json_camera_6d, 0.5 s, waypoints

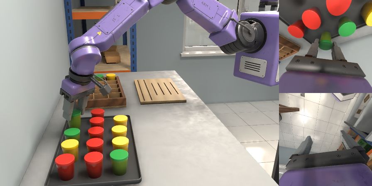R 709 -414 1468, 1 94 35, -84 19 -50, 94. L -205 61 821, -27 82 50, -58 28 -77, 44. Base. Camera 425, -1 -94 -35
{"right": {"position": [0.709, -0.414, 1.468], "rotation": [0.535, 0.288, -0.794, -0.845, 0.192, -0.499], "gripper": 0.094}, "left": {"position": [-0.205, 0.061, 0.821], "rotation": [0.772, 0.497, -0.396, -0.575, 0.281, -0.768], "gripper": 0.044}, "base": [0.000, 0.000, 0.000]}

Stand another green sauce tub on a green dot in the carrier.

{"right": {"position": [0.710, -0.414, 1.468], "rotation": [0.535, 0.288, -0.794, -0.845, 0.191, -0.500], "gripper": 0.094}, "left": {"position": [-0.215, -0.026, 0.896], "rotation": [0.772, 0.496, -0.396, -0.575, 0.281, -0.769], "gripper": 0.042}, "base": [0.000, 0.000, 0.000]}
